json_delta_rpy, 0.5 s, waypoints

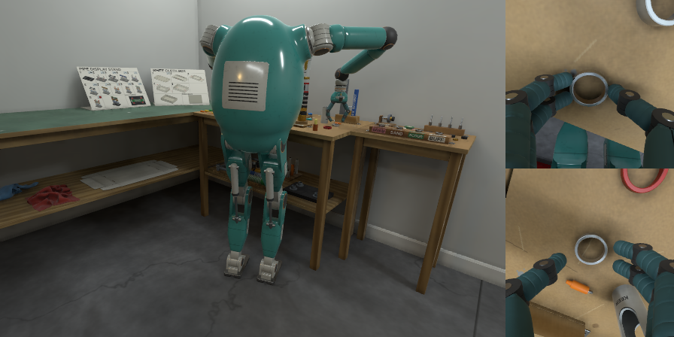R 391 -333 821, -1 -1 -100, -21 98 0, 50, tips 0 -34 145, 12 33 147, -12 33 147. L 325 66 797, 1 0 -100, 7 -100 0, 37, tips 0 28 146, 12 -26 147, -12 -26 147. Base. Camera -1320 -392 1074, 90 28 -32, 31 -95 3

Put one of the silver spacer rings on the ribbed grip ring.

{"right": {"position": {"x": 0.0, "y": 0.3, "z": 1.4}, "index": {"index_x": 0.0, "index_y": 0.3, "index_z": 0.0}, "middle": {"middle_x": 0.0, "middle_y": 0.0, "middle_z": 0.1}}, "left": {"position": {"x": -0.4, "y": -2.9, "z": 22.5}, "rotation": {"roll": 0.0, "pitch": -0.1, "yaw": 0.1}, "grip": 0.15, "thumb": {"thumb_x": 0.0, "thumb_y": -10.1, "thumb_z": -3.1}, "index": {"index_x": 0.0, "index_y": 7.6, "index_z": -2.3}, "middle": {"middle_x": 0.0, "middle_y": 7.6, "middle_z": -1.4}}, "base": {"forward": -0.3, "left": -0.1, "turn_left": 0.0}}
